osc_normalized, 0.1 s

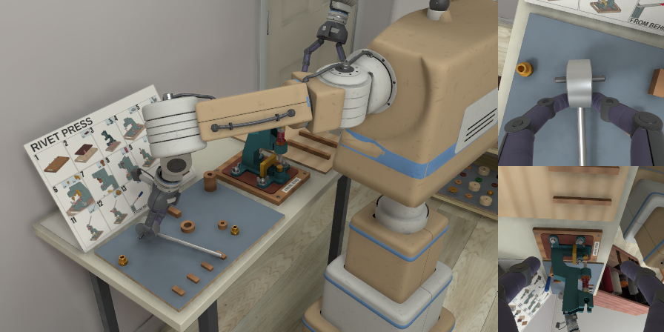R 416 -161 262, -8 45 -89, -99 -17 0, 89, tips 0 -53 146, 0 53 146. L 382 478 72, 31 14 -94, 43 -90 1, 18, tips 0 17 145, 0 -18 146. Base. Camera -429 935 853, 60 -57 -56, -69 -72 0

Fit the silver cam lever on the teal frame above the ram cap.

[0.000, 0.000, 0.000, 0.000, 0.000, 0.000, -0.42, 0.000, 0.000, 0.000, 0.000, 0.000, 0.000, -0.003, -0.055, 0.076, -0.022, 0.016, 0.091, 0.95, 0.000, 0.000, 0.000, 0.000, 0.000, 0.000, 0.000, 0.000, 0.000]
